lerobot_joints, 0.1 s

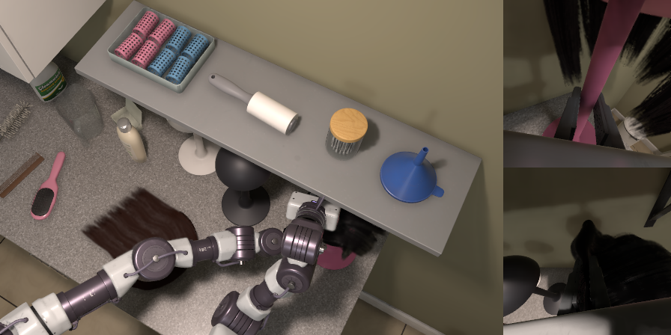R joints 60 -10 21 94 -30 -94 0, 749 -190 354, 85 14 -50, 21 -98 7, 9. L joints 80 -18 -117 34 5 -10 106, 757 -281 160, 71 -66 -24, -68 -73 0, 22. Torso joints 796. Camera 242 -297 1473, 37 22 -90, 50 -87 -1
{"right_j1.pos": 59.9, "right_j2.pos": -10.3, "right_j3.pos": 20.7, "right_j4.pos": 94.4, "right_j5.pos": -30.2, "right_j6.pos": -94.1, "right_j7.pos": -0.3, "right_grip.pos": 9, "left_j1.pos": 79.5, "left_j2.pos": -17.9, "left_j3.pos": -116.9, "left_j4.pos": 33.9, "left_j5.pos": 5.3, "left_j6.pos": -9.7, "left_j7.pos": 106.4, "left_grip.pos": 21, "t1.pos": 795.9}

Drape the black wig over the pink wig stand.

{"right_j1.pos": 59.6, "right_j2.pos": -10.3, "right_j3.pos": 19.6, "right_j4.pos": 93.8, "right_j5.pos": -29.7, "right_j6.pos": -95.6, "right_j7.pos": 0.5, "right_grip.pos": 3, "left_j1.pos": 79.6, "left_j2.pos": -17.9, "left_j3.pos": -116.9, "left_j4.pos": 33.9, "left_j5.pos": 5.2, "left_j6.pos": -9.7, "left_j7.pos": 106.4, "left_grip.pos": 12, "t1.pos": 796.0}
